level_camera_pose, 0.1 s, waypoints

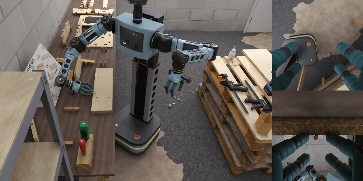R -275 1052 1224, 92 38 5, -6 0 100, 24, tips 19 -20 131, 19 20 131, -19 20 131, -19 -20 131. L 255 825 990, 0 100 0, -68 0 -73, 54, tips 19 35 131, 19 -35 131, -19 -35 131, -19 35 131. Base. Camera 1105, 3 65 76, 100 -5 0
R431763556592538505494500600024t500500500i500500500m500500500r500500500 L564706497500600500432500427054t500500500i500500500m500500500r500500500 B500500500

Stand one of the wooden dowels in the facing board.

R432763556592538505494500600024m500500501 L564706497500600499432499427055m500499500 B499499500
